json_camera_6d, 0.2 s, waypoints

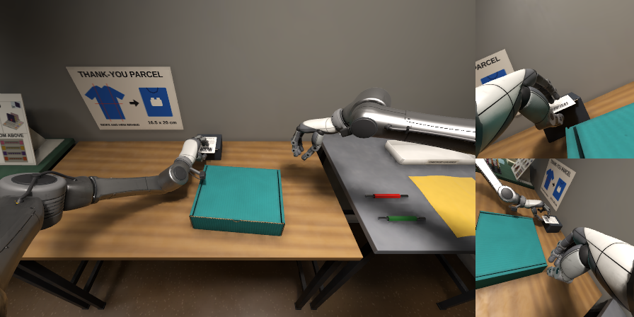R 207 -15 657, -13 78 61, -70 -51 49, 9, tips 16 38 134, 24 63 135, 6 63 135, -11 64 131. L -142 -37 873, 27 4 96, 0 100 -4, 32, tips 15 -27 134, 25 -75 135, 7 -75 135, -11 -44 71. Base. Head 0 42. Camera 1443, 0 -74 -67
{"right": {"position": [0.207, -0.015, 0.657], "rotation": [-0.697, 0.367, -0.616, -0.705, -0.511, 0.492], "gripper": 0.009, "thumb": [0.016, 0.038, 0.134], "index": [0.024, 0.063, 0.135], "middle": [0.006, 0.063, 0.135], "ring": [-0.011, 0.064, 0.131]}, "left": {"position": [-0.142, -0.037, 0.873], "rotation": [0.962, -0.014, -0.274, 0.002, 0.999, -0.044], "gripper": 0.032, "thumb": [0.015, -0.027, 0.134], "index": [0.025, -0.075, 0.135], "middle": [0.007, -0.075, 0.135], "ring": [-0.011, -0.044, 0.071]}, "base": [0.000, 0.000, 0.000], "head": [-0.002, 0.732]}

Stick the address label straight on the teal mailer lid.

{"right": {"position": [0.207, -0.015, 0.657], "rotation": [-0.697, 0.367, -0.616, -0.705, -0.511, 0.492], "gripper": 0.009, "thumb": [0.017, 0.038, 0.134], "index": [0.024, 0.063, 0.135], "middle": [0.006, 0.063, 0.135], "ring": [-0.011, 0.064, 0.131]}, "left": {"position": [-0.143, -0.037, 0.873], "rotation": [0.962, -0.014, -0.274, 0.002, 0.999, -0.044], "gripper": 0.029, "thumb": [0.015, -0.026, 0.134], "index": [0.025, -0.074, 0.135], "middle": [0.007, -0.074, 0.135], "ring": [-0.011, -0.044, 0.072]}, "base": [0.000, 0.000, 0.000], "head": [-0.001, 0.733]}
